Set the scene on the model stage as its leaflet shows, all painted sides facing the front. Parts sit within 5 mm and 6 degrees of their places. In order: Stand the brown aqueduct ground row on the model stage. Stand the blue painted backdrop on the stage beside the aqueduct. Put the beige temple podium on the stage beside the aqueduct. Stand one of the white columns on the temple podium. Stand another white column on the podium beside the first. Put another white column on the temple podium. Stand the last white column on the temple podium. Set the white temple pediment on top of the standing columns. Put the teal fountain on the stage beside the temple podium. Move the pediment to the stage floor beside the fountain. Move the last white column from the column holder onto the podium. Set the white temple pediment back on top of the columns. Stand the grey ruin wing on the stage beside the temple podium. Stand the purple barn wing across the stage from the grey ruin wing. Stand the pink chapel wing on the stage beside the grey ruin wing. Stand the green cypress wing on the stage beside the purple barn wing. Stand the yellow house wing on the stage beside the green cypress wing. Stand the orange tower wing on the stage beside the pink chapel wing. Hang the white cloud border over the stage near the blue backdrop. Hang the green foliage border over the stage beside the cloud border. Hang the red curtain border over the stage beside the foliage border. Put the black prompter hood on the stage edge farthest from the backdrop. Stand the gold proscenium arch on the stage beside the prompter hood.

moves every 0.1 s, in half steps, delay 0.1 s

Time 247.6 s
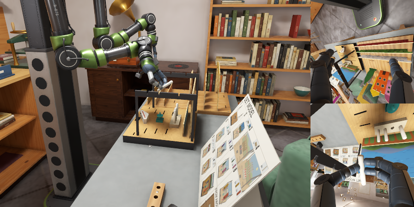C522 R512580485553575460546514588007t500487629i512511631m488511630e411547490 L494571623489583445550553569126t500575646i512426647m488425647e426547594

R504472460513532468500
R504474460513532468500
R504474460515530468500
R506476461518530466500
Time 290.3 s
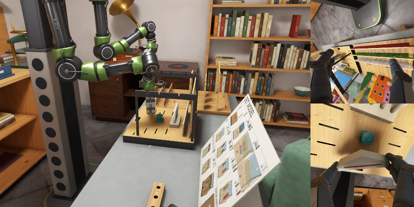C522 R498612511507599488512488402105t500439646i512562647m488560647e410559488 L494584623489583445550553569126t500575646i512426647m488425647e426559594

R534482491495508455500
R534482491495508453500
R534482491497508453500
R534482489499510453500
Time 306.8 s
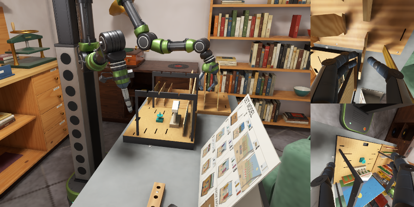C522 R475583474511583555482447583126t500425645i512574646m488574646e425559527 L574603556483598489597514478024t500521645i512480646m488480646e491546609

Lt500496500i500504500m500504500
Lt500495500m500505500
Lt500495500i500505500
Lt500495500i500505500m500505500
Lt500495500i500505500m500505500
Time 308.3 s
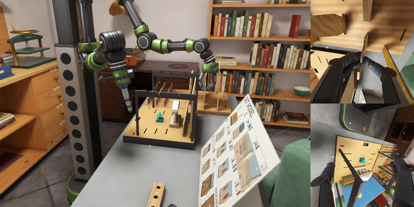C522 R475583474511583555482447583126t500425645i512574646m488574646e425559527 L574603556483598489597514478000t500507644i512492646m488492646e491546609

L498446502
L494432497500502498500
L490412484
L482396469
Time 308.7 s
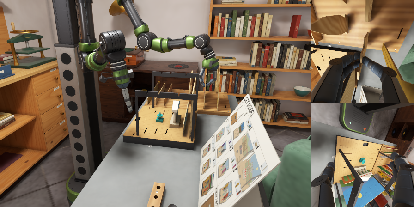C522 R475583474511583555482447583126t500425645i512574646m488574646e425559527 L574595556484598489597514478000t500507644i512492646m488492646e491546609

L475388450498502498500
L467388434
L465392422
L466396416500502500500
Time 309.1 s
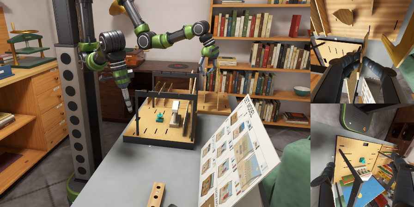C522 R475583474511583555482447583126t500425645i512574646m488574646e425559527 L570576547485598489597512477000t500507644i512492646m488492646e492543603

L467398414500504500500
L465400414
L459402413
L453406412500500502500
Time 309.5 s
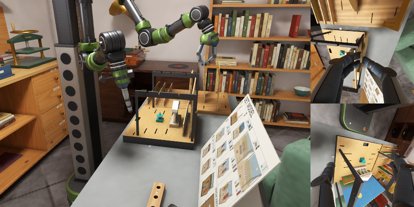C522 R475583474511583555482447583126t500425645i512574646m488574646e425559527 L564559532485598489596512475000t500507644i512492646m488492646e495536592

L443416410501500504500t500476485m500522488
L435430409501498506500
L421460407503496509500
L413490408502496510500
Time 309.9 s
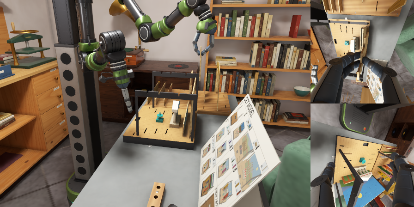C522 R475583474511583555482447583126t500425645i512574646m488574646e425559527 L554545516483598490596514476000t500507644i512492646m488492646e495528581

L406522413504496513500
L407544419504494513500
L408562425504494511500
L412572430502494510500
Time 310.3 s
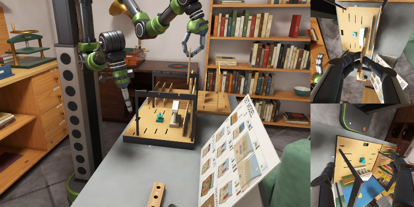C522 R475583474511583555482447583126t500425645i512574646m488574646e425559527 L539549500476597492595522479000t500507644i512492646m488492646e489526573

L415578432501496508500
L421584433
L429592437498500498500
L438600440497502491500
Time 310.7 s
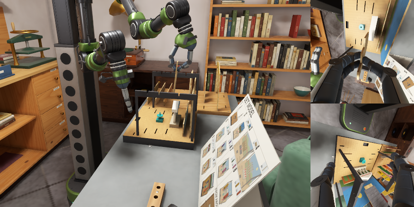C522 R475583474511583555482447583126t500425645i512574646m488574646e425559527 L524563488472596493595526482000t500507644i512492646m488492646e482526569

L451608448494504487500
L464612460492506485500
L479604477
L489590490495504491500t500476486i500522488
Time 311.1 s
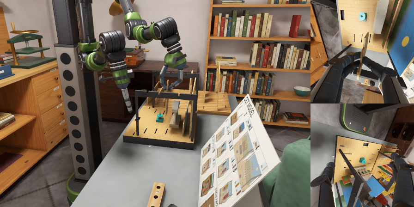C522 R475583474511583555482447583126t500425645i512574646m488574646e425559527 L516582479479597491596519479000t500507644i512492646m488492646e477526567

L496568499
L498548502
L497526504
hold
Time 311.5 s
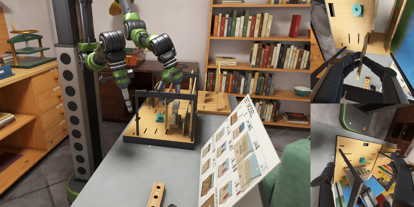C522 R475583474511583555482447583126t500425645i512574646m488574646e425559527 L516594478481598490596517477000t500507644i512492646m488492646e476526567

hold
hold
L500498502
L502502502
L504504501
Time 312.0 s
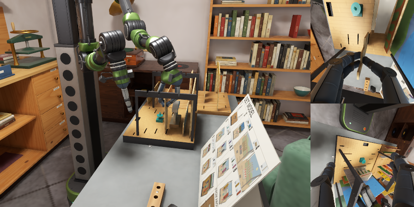C522 R475583474511583555482447583126t500425645i512574646m488574646e425559527 L516595478481598490596516477000t500507644i512492646m488492646e476526567

L504506503
L502504502
L500504502
L498502502
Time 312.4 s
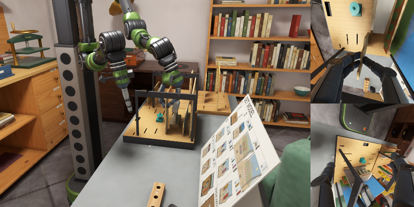C522 R475583474511583555482447583126t500425645i512574646m488574646e425559527 L517596478481598490596516477000t500507644i512492646m488492646e477526566

L498502502
hold
L497502504
L497502504t500477487
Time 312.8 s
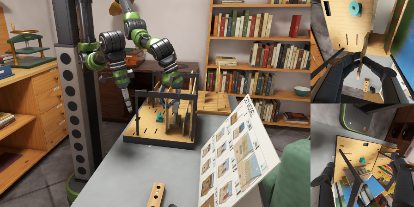C522 R475583474511583555482447583126t500425645i512574646m488574646e425559527 L516597478481598490596516477000t500507644i512492646m488492646e477525566

L499506504
L500510502
L500510502
L500512502
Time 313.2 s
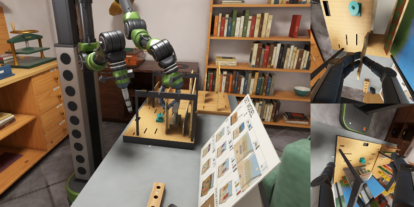C522 R475583474511583555482447583126t500425645i512574646m488574646e425559527 L517598478481598490596516477000t500507644i512492646m488492646e477525566

L499512504500498500500
L499512504
L497510504
L498508502
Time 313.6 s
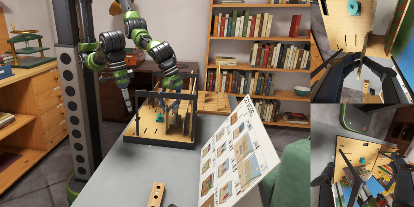C522 R475583474511583555482447583126t500425645i512574646m488574646e425559527 L517601478481598490596517478000t500507644i512492646m488492646e477524565

L497506504
L497498504
hold
hold
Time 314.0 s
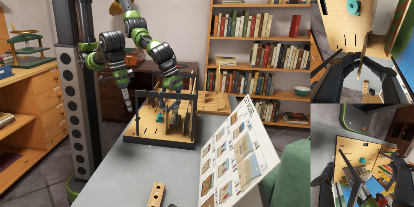C522 R475583474511583555482447583126t500425645i512574646m488574646e425559527 L517601478481598490596516478000t500507644i512492646m488492646e477524565

hold
hold
hold
Lt500483492i500516492m500516492
Lt500495498i500505498m500505498
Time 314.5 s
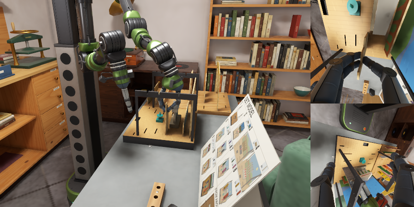C522 R475583474511583555482447583126t500425645i512574646m488574646e425559527 L517601478481598490596516478000t500508645i512492646m488492646e477524565

Lt500501500i500499500m500499500
L499498504t500502500i500498500m500498500
Lt500503500i500497500m500497500
Lt500504500i500496500m500496500
Lt500511500i500491500m500491500
L498496502
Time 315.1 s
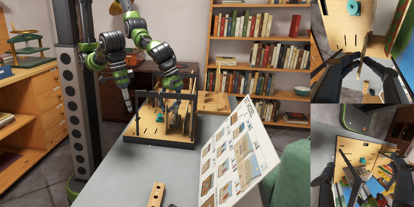C522 R475583474511583555482447583126t500425645i512574646m488574646e425559527 L517601478481598490596516478007t500512645i512488646m488488646e477524565

Li500494500m500494500
hold
Lt500501500
Lt500500501
